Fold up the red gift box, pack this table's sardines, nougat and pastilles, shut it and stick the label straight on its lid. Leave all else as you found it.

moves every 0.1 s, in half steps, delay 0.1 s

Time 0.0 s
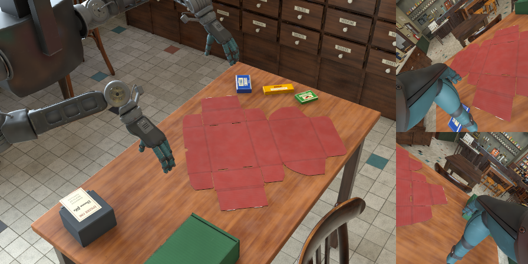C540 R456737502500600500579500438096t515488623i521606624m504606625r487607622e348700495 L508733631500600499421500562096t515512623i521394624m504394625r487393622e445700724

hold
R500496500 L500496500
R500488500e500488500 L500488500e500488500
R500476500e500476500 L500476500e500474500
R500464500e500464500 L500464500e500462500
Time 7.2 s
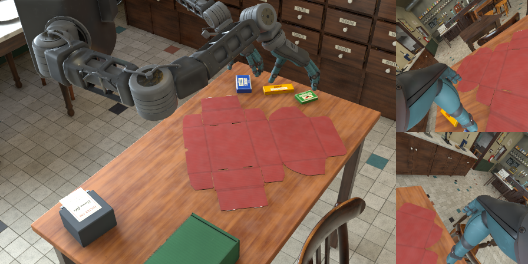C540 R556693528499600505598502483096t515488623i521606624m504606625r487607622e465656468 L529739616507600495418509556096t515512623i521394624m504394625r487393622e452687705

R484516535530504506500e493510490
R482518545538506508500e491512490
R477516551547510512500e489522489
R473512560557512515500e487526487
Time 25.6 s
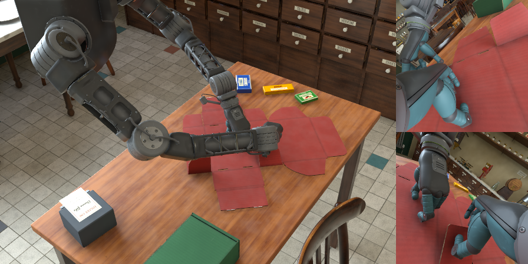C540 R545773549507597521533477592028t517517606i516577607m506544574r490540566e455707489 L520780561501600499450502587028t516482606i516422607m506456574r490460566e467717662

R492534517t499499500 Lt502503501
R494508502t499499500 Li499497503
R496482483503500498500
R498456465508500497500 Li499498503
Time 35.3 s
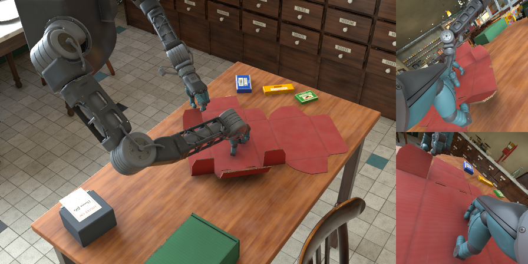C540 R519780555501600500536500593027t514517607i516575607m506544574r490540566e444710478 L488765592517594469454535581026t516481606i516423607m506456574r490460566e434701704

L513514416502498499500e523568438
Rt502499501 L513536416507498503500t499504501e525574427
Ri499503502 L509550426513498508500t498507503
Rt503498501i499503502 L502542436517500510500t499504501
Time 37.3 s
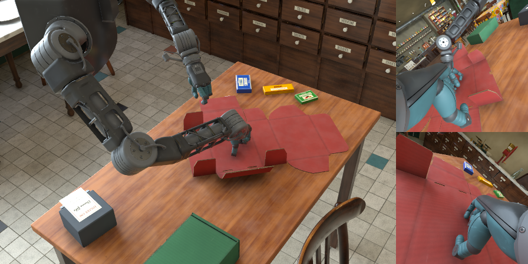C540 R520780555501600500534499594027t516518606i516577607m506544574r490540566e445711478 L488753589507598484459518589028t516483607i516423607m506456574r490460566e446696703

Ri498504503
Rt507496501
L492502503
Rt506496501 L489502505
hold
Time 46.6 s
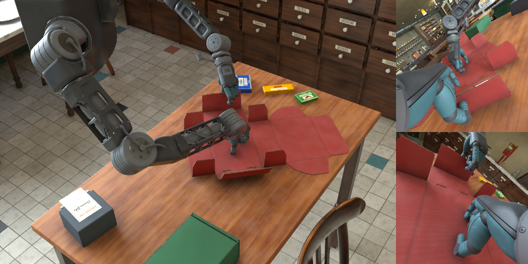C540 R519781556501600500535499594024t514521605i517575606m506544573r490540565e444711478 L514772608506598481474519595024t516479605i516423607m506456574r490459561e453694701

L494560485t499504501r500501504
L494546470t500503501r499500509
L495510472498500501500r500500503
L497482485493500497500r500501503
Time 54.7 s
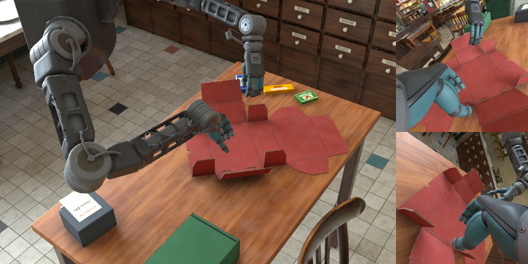C540 R506749527548588496495507600041t515517624i521572625m504574625r488575622e421692447 L533744593483598504482492598039t515481625i521426626m504426625r487425622e479692680

R477506484496490476500t501514498i500494499m500496499 L535508481510506510500
R473508485496490476500t499497500i500505500m500502500 L534510482510506510500i500498500m500499500
R468512485496490476500 L528516484510504510500
R464516486497490478500 L518526488507504507500
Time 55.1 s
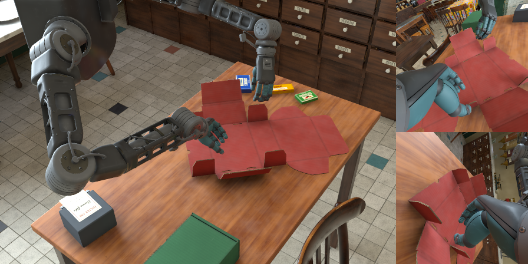C540 R501750524563578497489512599036t515522624i521572625m504573625r488575622e412688443 L539747589475596512487485598040t515481625i521426625m504426625r487425622e486692668

R460522488498494487500 L507532495505502504500e509500477
R462524494 L497532502
R477516499 L495520503
hold
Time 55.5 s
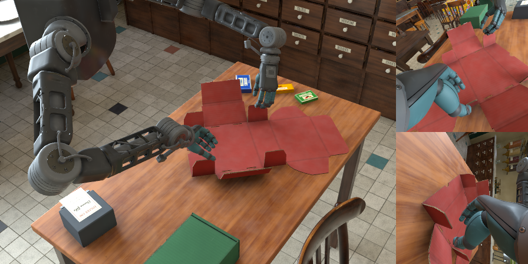C540 R494754522567574499487514598040t515519624i521574625m504574625r488575622e406686441 L540753589473595514488482598040t515481625i521426625m504425625r487425622e486692665

R502500499
hold
hold
hold
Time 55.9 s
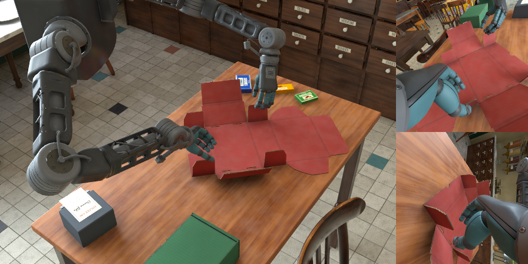C540 R494754522567574499487514598040t515519624i521574625m504574625r488575622e406686441 L540753589474595514488482598040t515481625i521426625m504425625r487425622e486693665

L503498501
hold
hold
hold
R498508501499500498500t500505500i500496500m500496500r500494500 L492520503t500494500i500505500m500504500r500505500
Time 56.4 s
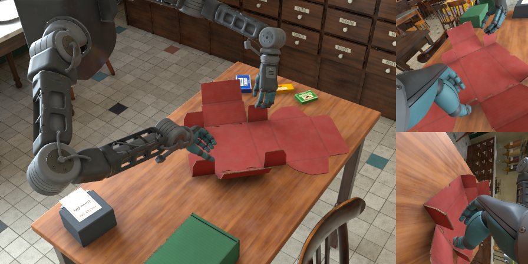C540 R494754522567574499487514598040t515519624i521574625m504574625r488575622e406686441 L540752589474595514488482598040t515481625i521426625m504425625r487425622e486692665

R499520503 L486538505
R498534501i500496500m500496500r500494500 L483548507t500494500i500505500m500504500r500505500
R500540500t500504500i500496500m500496500r500494500 L487542506t500495500i500505500m500504500r500506500
R500538500t500503500i500496500m500496500r500494500 L491536504t500495500i500505500m500504500r500505500
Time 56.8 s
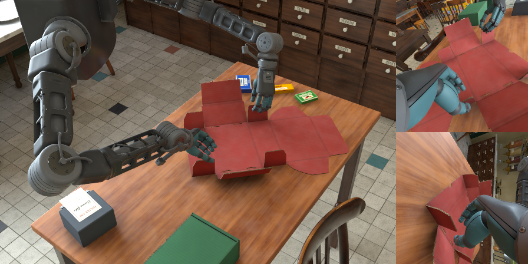C540 R494759522568574498487514598031t515524624i521570625m504570625r488569622e407689442 L537760590473595514488482598029t515475625i521431625m504430625r488430622e484696665

R500530500t500503500i500496500m500496500r500494500 L492528503t500495500i500505500m500504500r500506500
R500520500t500504500i500496500m500496500r500494500 L494520502t500495500i500505500m500504500r500506500
R500512500i501496500m500496500r500494500 L497512502t500495500i500505500m500504500r500506500
Rt500504500i501496500m500496500r500494500 Lt500495500i500505500m500504500r500506500
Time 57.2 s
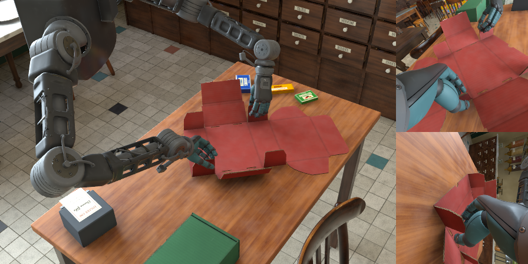C540 R494765522568573498487514598022t515528624i521565625m504565625r488561622e407691443 L536765591474595514488482598018t515469625i521438625m504435625r487438622e483698665

Rt500504500i500496500m500496500r500494499 Lt500495500i500505500m500504500r500506500
Rt500504500i500496500m500496500r500494499 Lt499495500i500505500m500504500r500506500
Rt500504500i500496500m500496500r500494500 Lt499495500i500506500m500504500r500506500
Rt500504500i500496500m500496500 Lt500495500i500506500m500505500
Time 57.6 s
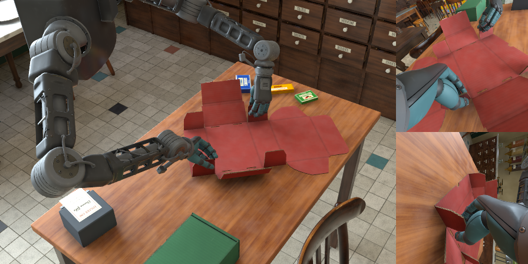C540 R494765522568573498487514598013t515532624i521560625m504560625r488554621e407691443 L536766591474595514488482598006t515463625i521444626m504440625r487445622e483698665

Rt500504500i500496500m500496500r500498500 Lt500499499i500505499m500505500r500501499
Rt500504500i500495500m500496500 Li500502499m500505500
R500502500t500504500i500495500m500496500 L500502500m500505500
R500508500t500504500i500495500m500495500 L500506500m500505500
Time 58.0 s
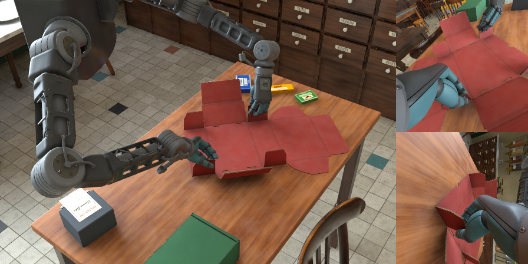C540 R494765522568574498487514598003t515537624i521555626m504555625r488551622e407691443 L536765591474595514488482598002t515464625i521447625m504446625r487446622e483698665

R502514499499500503500t500505499i500497499m500499500r500499500 L500510500t501487496i499507498m500502499r500502499
R508508502498502518500t502518493i499491496m500497498 Lt503475490i499513495m500503497r501503499
R519500504494506538500t503529486i498485492m500495496 Lt504466484i499517492m500506496r501504499
R531494506493508553500t504531484i498483491m501494496 Lm501507496
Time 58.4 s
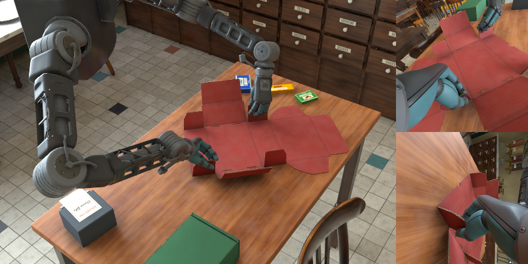C540 R495767522561579497487514598000t515539624i521554625m504552624r488550622e412693445 L536766590474596514488483598000t515462624i521449625m504447624r488447621e483698665

R535494508491508562500t504529485i499481491m501492496r500498500 Lt504469485i499518491
R537496508490508567500t504528486 Lr500504498
R539502507490510570500t502528486 L499506503
R539508507489510566500
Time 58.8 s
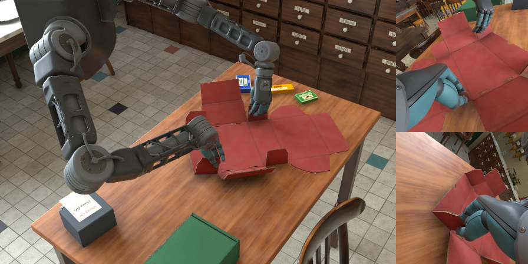C540 R501766523521597489487514598000t516540624i523553625m504552624r488548622e431697454 L536766590474596514488483598000t515460624i520448625m505448624r488448621e483698665

R536512509492508556500
R528518510495504535500i497484493
R525524507
R519530506
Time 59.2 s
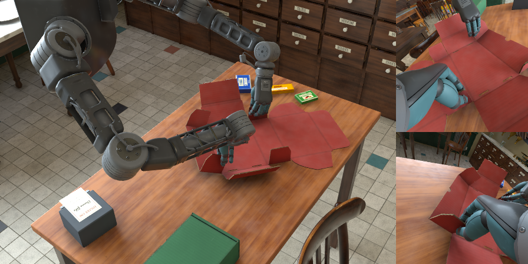C540 R507767525489598485486513598000t516540624i522551625m504554625r488548621e445699465 L536766590474596514487483598000t516460624i520448625m505448624r487449621e483698665

R517538503498502501500
R512542504 Lt503471486i499520490
R509542503 L495504503501500497500
R504540502 L487504502502504482500
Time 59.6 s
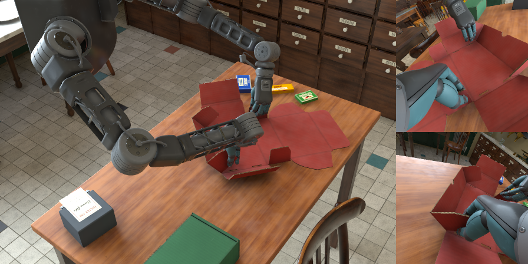C540 R511771527488598485487513598000t514541623i521551625m504555625r488548622e448701470 L536766590474596514487483598000t516460624i521448625m505448624r487449621e483698665

R499534503t506528486i498484492r501495497 L476504500505506465500
R497528502 L467504498508508451500
R496524501 L459506497508510444500
Rm500492496 L456510496506512445500e470498552
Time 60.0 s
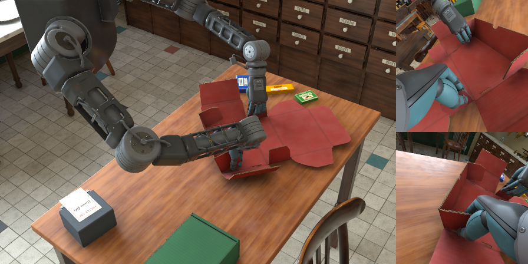C540 R513774527488598485487514598000t514541623i521551625m504553625r487549622e449702472 L534766590501598518486482597000t515460624i521448625m505448624r487449620e478698675

R493518500 L456514496506510449500
L458516495505510455500
L457520493504508461500t503471486m499505498
L461522496505506468500
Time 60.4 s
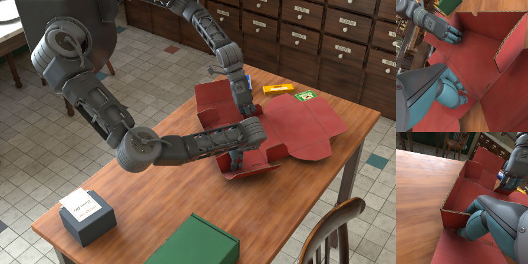C540 R513775527488598484487514598000t513541623i521551624m504552625r487550622e449702472 L528767589536591521487482598000t515460624i521448625m505448624r487449621e472700682

L463524496503506476500
L463528496503504483500
L461534496503504486500
L462538494501504484500t506471485i499519491m501507495
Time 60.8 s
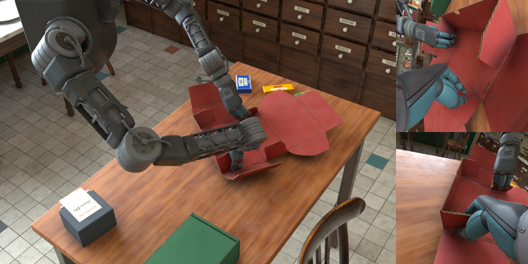C540 R513775527488598484487514598000t513541623i521550624m504552624r487550622e449702472 L525769587553582522486483597000t512459623i521447626m503447625r487446622e467704682

Ri498486493m501495497r501493497 L462544497503506483500
L463548499504506478500
L472544498505506475500
L473538499501504484500
